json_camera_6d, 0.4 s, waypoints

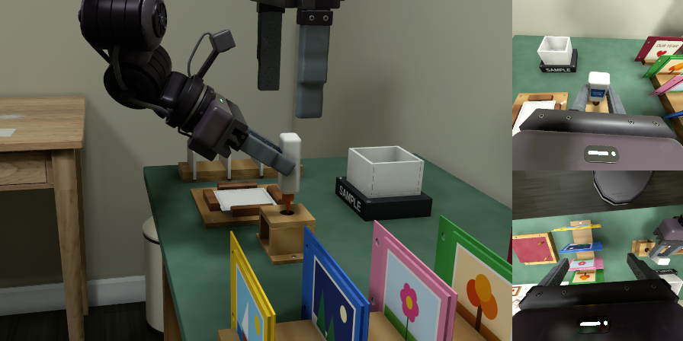R 27 -72 548, -3 95 31, -25 -31 92, 110. L 32 -14 790, 82 49 28, 14 31 -94, 33. Base. Camera 355, 3 -95 -31
{"right": {"position": [0.027, -0.072, 0.548], "rotation": [-0.968, 0.052, -0.245, -0.249, -0.306, 0.919], "gripper": 0.110}, "left": {"position": [0.032, -0.014, 0.790], "rotation": [0.549, -0.813, -0.193, 0.136, 0.315, -0.939], "gripper": 0.033}, "base": [0.000, 0.000, 0.000]}

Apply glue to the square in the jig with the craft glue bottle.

{"right": {"position": [0.028, -0.073, 0.548], "rotation": [-0.968, 0.052, -0.245, -0.249, -0.305, 0.919], "gripper": 0.110}, "left": {"position": [0.031, 0.006, 0.797], "rotation": [0.549, -0.813, -0.192, 0.135, 0.313, -0.940], "gripper": 0.028}, "base": [0.000, 0.000, 0.000]}
